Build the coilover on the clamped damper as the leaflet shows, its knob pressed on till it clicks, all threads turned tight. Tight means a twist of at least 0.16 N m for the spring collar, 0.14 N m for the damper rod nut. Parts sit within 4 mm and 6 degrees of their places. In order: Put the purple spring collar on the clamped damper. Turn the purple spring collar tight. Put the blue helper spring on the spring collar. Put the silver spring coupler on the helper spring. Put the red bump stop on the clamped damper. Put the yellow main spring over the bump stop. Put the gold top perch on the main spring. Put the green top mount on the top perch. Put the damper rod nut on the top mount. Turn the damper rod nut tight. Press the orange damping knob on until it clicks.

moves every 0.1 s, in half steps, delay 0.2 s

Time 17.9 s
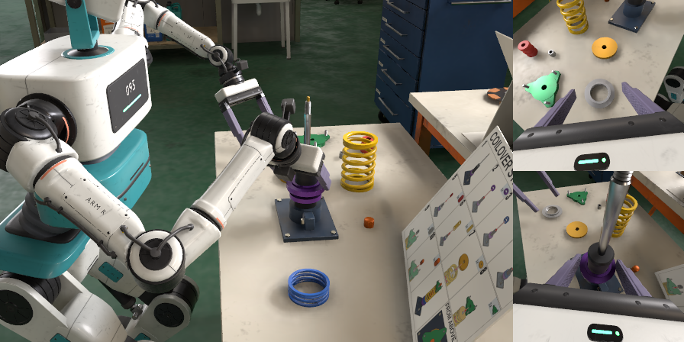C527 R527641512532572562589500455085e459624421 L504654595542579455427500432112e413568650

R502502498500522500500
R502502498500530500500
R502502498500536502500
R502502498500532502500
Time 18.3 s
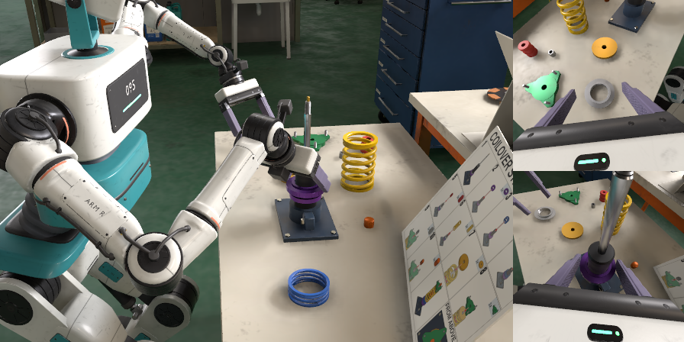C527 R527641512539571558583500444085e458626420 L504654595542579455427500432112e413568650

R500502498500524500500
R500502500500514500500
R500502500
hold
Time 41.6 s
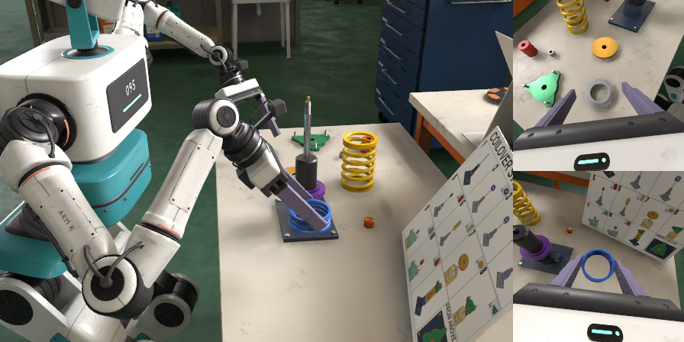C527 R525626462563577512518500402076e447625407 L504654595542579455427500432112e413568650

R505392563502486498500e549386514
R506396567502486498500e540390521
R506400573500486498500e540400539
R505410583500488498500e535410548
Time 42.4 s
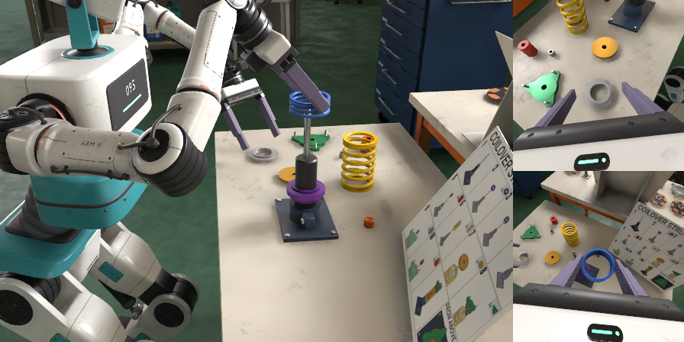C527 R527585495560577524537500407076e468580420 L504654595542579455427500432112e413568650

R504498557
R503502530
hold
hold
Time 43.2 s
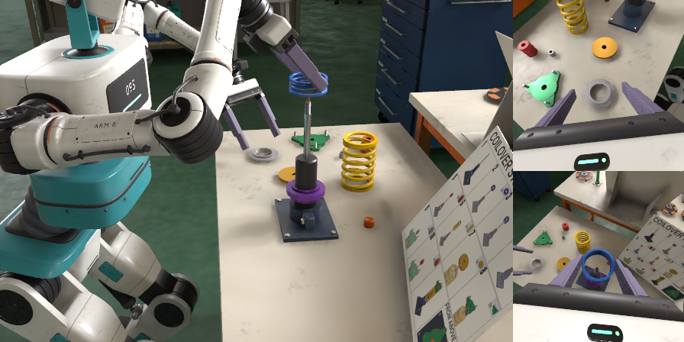C527 R528583511560576525539500408076e473574434 L504654595542579455427500432112e413568650

R500556498 L509530489
R500584498 L509534491
R500606498 L505528494
R500616500500500502500 L500518498
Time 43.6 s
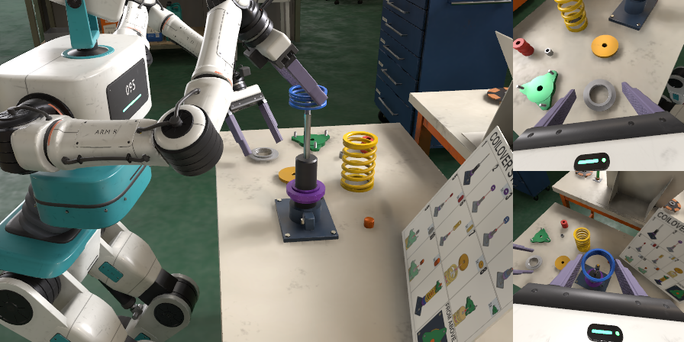C527 R528592511560576525539500408076e474578432 L506659593542579455427500432112e417569651

R498620500 L500508500
R500620500
R500610500
R498594498
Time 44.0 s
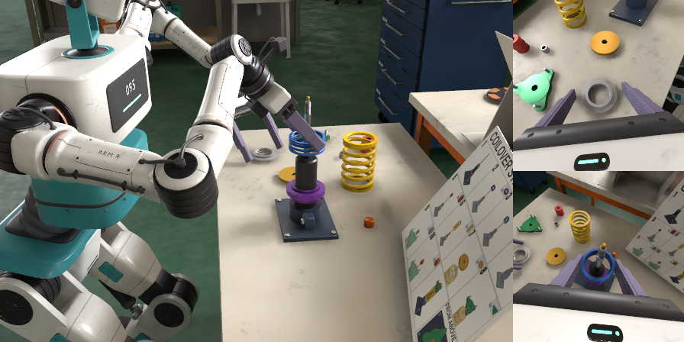C527 R528618511559577525539500408076e472593427 L506662593542579455427500432112e420571652

R498566500
R500538500
R500520500
R500510500
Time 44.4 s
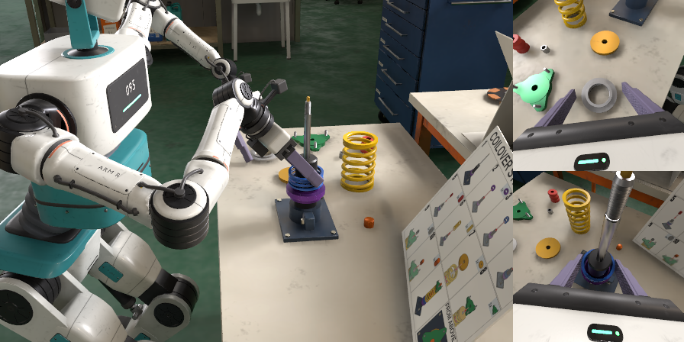C527 R528637511559576525539500408076e469605424 L506662593542579455427500432112e420571652

hold
hold
R500502500500500500517 L500500500498500500463
hold
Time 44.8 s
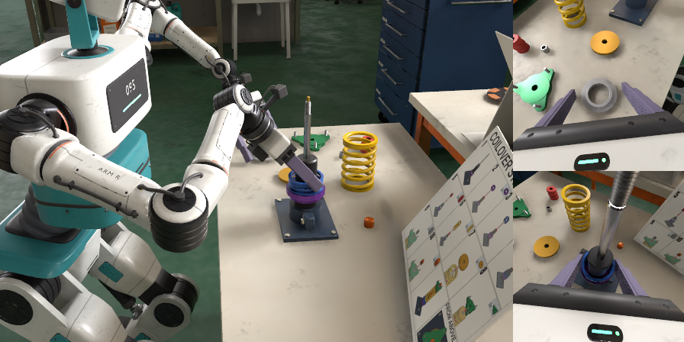C527 R528639511559577525539500408076e469607424 L506662593542579455427500432112e420571652

L502500500500500500500
hold
hold
hold
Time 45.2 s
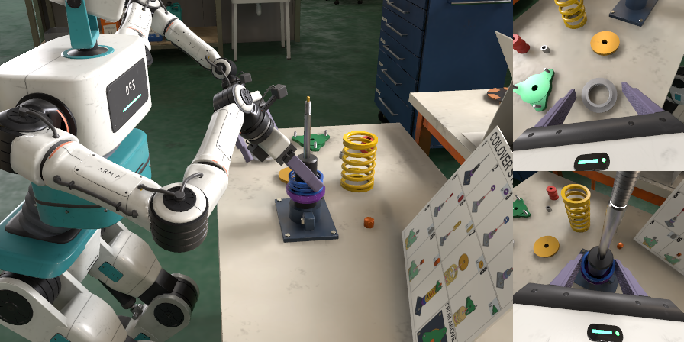C527 R528639511559577525539500408086e469607424 L506662593542579455427500432108e420571652

hold
hold
R496496498 L500494498
R491490495 L500486498
R481478490500502500500 L503466490
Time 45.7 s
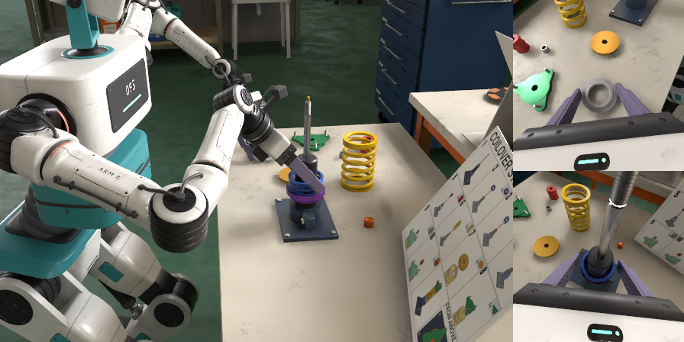C527 R528639511559577525539500408093e469607424 L506662593542579455427500432085e420571652

R468466480 L507442475
R458460459500506502500 L509420457
R459456435500512504500 L515406443500498500500
R469462416499516506460 L518402434e522516505
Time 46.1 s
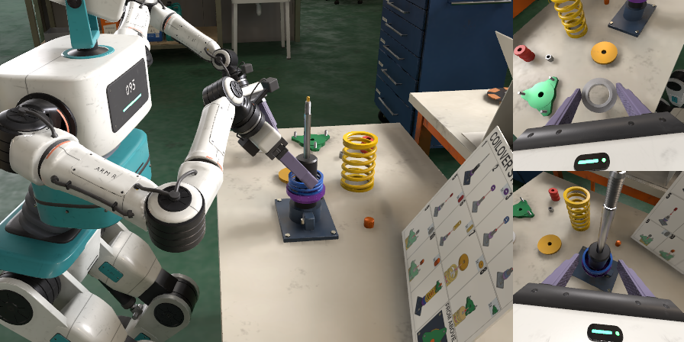C527 R523633507560576524538500407093e468605422 L507652589542579455427500432085e418569651

R490472398499522508460 L521404426498498500500e543538509
R509486390497526508460 L521408426
R524500394497526508500 L519414426498498500500
R536510399497526508476 L518418428498496500500
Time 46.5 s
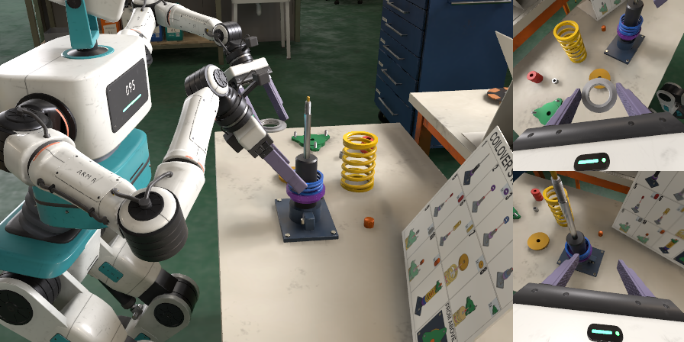C527 R518625487559579516524501403082e462600411 L511631574542579456428500431085e424573652

R543520404497524508500 L520422430e647598461
R549524411499522506500 L520422428500496500500e654566435
R549532421500518504500 L521420420e653526413
R550538433498514504500 L522418412500498498500
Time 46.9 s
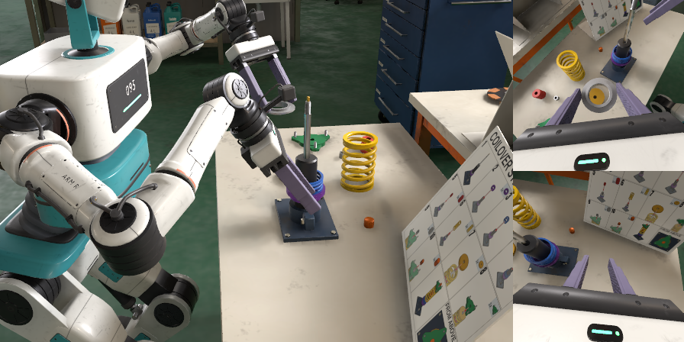C527 R526628465556583504505501400047e454600402 L515612558543579456429499429085e450592648

R540534454498508502500 L523420408500498498500
R525524475500504500500 L523424406500498500500
R512512487 L524430400498498500500e565432407
L524440398498498498500e547426411
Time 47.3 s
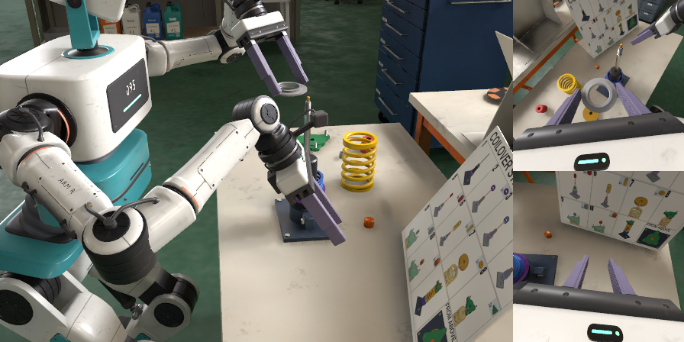C527 R536636453554584498496500400047e452602400 L520594539544579458431500428085e481592626

L523460402498498498500
L522482410
L518500434
L511508459498500498500
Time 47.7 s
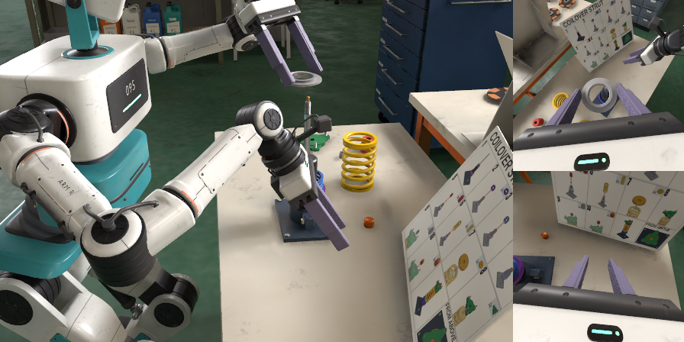C527 R537637452554584498496500400047e451603400 L526583517545579459433500426085e494578605

L504508480
hold
L500502500
hold
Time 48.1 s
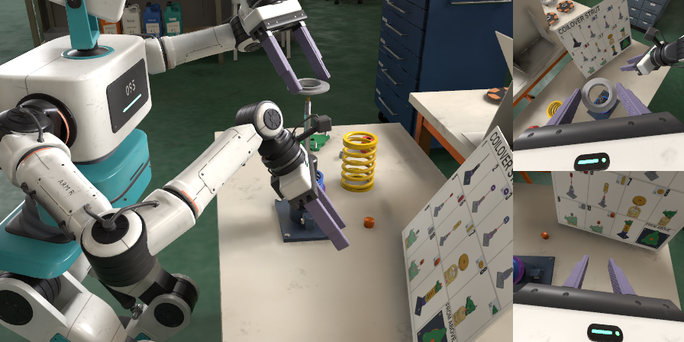C527 R537637452554584498496500400047e451603400 L528584509546579459433500426085e496577596

hold
L500510500
L500526500
L502554500
L502582500
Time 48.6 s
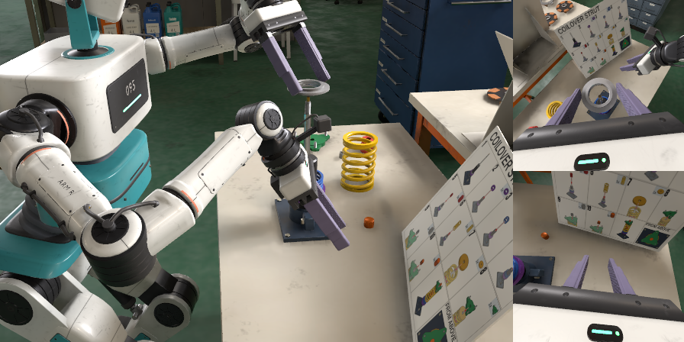C527 R537637452554584498496501400047e451603400 L528585509546579458433500426085e496577597

L500602500
L498610500
L498600500
L500584500
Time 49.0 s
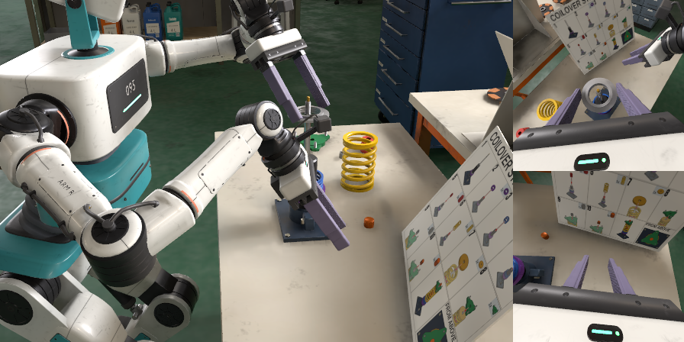C527 R537637452554584498496501400047e451603400 L528602509546579458433500426085e496588601

L500568500
L500558502
L498552502
L498548500
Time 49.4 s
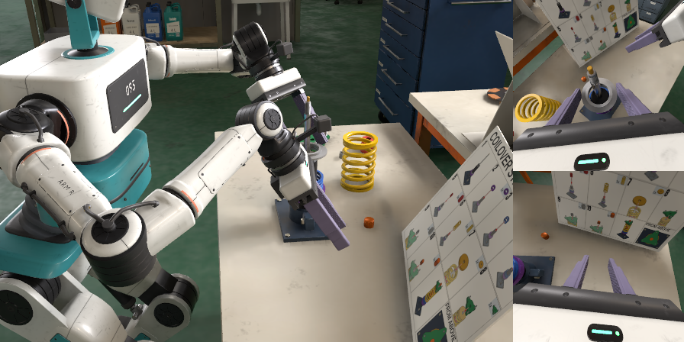C527 R537637452554584498496501400047e451603400 L528622508546579458433500426085e493599606

L500540500
L500526500
L500514500
L500508500
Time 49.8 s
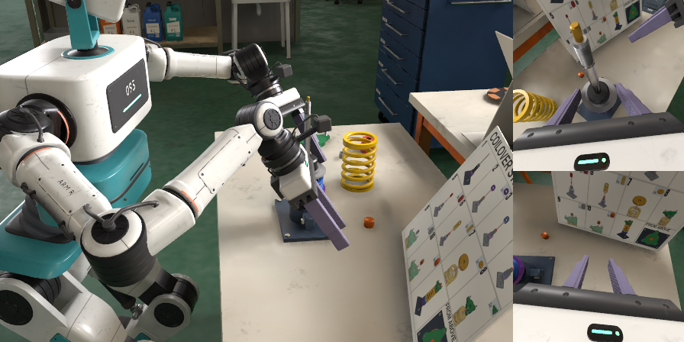C527 R537637452554584498496501400047e451603400 L528633509546579458433500426085e491604608

hold
hold
L500502500500500500517
hold
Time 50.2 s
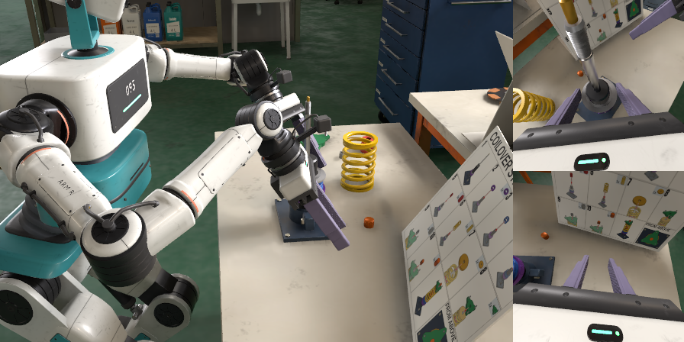C527 R537637452554584498496501400047e451603400 L528635509546579458433500426085e491605608

hold
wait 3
L500498502
L496494504
L491486509
